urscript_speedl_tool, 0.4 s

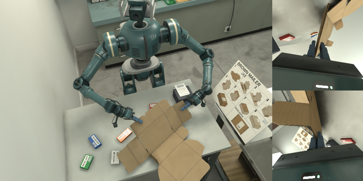R -59 1113 703, 79 59 -14, -46 74 50, 3. L 216 1178 831, -82 37 -44, 15 -60 -79, 17. Base. Camera 1284, -6 76 65, 100 8 0

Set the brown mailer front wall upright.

speedl(in_tool([0.000, 0.000, 0.000, 0.00, 0.00, 0.00]), a=5) # right
rq_move(254) # right
speedl(in_tool([0.000, 0.002, 0.005, 0.00, 0.00, -0.01]), a=5) # left
rq_move(255) # left
set_base([0.000, 0.000, 0.000])
